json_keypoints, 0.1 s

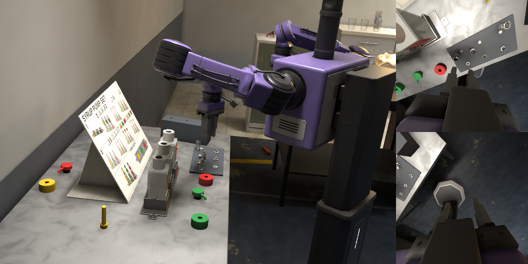R 340 -269 263, 0 0 -100, -2 -100 0, 52. L 367 129 139, -1 2 -100, -2 -100 -2, 26. Base. Camera -546 1338 705, 58 -73 -35, -76 -64 8
{"right": {"points": [339.7, -268.9, 382.5, 340.2, -233.2, 262.5, 338.9, -305.2, 262.6]}, "left": {"points": [368.1, 126.5, 258.9, 366.7, 105.5, 138.5, 367.5, 151.8, 139.3]}, "base": [0.0, 0.0, 0.000]}

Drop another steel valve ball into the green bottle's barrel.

{"right": {"points": [339.6, -269.1, 382.7, 340.1, -233.2, 262.7, 338.8, -305.2, 262.8]}, "left": {"points": [380.1, 58.5, 214.8, 379.8, 35.3, 94.9, 380.7, 81.5, 94.8]}, "base": [0.0, 0.0, -0.001]}
